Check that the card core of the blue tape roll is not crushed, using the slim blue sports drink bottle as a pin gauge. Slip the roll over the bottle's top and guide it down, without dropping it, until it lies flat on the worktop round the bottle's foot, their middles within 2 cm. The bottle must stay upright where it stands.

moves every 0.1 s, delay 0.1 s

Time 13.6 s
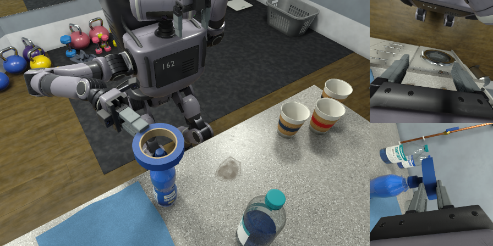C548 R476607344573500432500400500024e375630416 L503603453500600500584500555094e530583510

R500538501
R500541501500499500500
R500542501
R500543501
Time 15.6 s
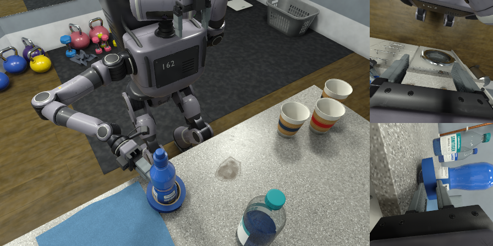C548 R476660344572521434516402486024e373653414 L503603453500600500584500555094e530583510

hold
hold
R500502500
hold
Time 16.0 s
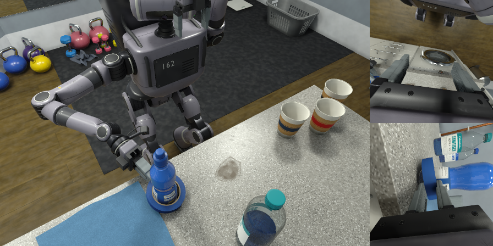C548 R476660344572522434516402486024e372653414 L503603453500600500584500555094e530583510

hold
R500502500501500501522
hold
hold
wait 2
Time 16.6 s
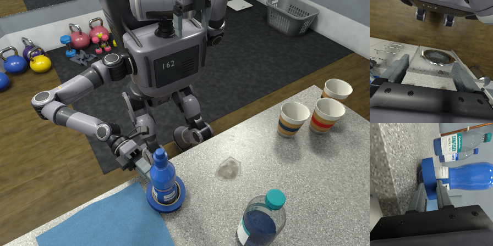C548 R476661344572522435516402485046e372653414 L503603453500600500584500555094e530583510

hold
R499500501
R496500504
R493500507
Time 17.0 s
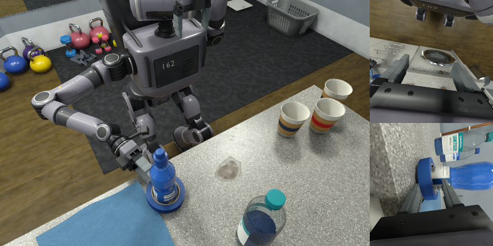C548 R476660344572522435517403485046e372653414 L503603453500600500584500555094e530583510

R491500509
R489498510
R487494512
R484487515
